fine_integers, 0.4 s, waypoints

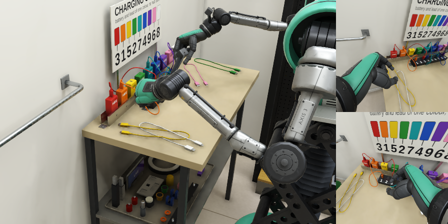R 516 -116 169, -2 61 -79, 100 -2 -3, 8, tips 15 30 125, 15 64 125, 6 43 74, -10 41 65, -22 39 60. L 476 199 167, 7 -65 -76, -100 -4 -6, 12, tips 15 -27 124, 16 -66 126, 6 -44 74, -10 -40 66, -21 -39 59. Base. Camera 17 1188 744, 33 -80 -50, -91 -40 4
51606,-11643,16907,-18637,-18084,-5972,828,1491,3018,12458,1525,6366,12544,602,4327,7412,-987,4068,6545,-2177,3945,5972,47566,19894,16733,18492,-18206,7393,1237,1478,-2741,12396,1550,-6575,12560,645,-4383,7413,-995,-4035,6588,-2108,-3895,5946,0,0,0

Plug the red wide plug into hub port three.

51970,-12162,17271,-18385,-18380,-6311,828,1481,2961,12457,1513,6348,12496,594,4338,7433,-988,4068,6558,-2159,3946,5977,47571,19917,16716,18494,-18206,7391,1260,1491,-2729,12399,1537,-6552,12557,641,-4390,7431,-1004,-3998,6515,-2075,-3888,5953,6,3,-1
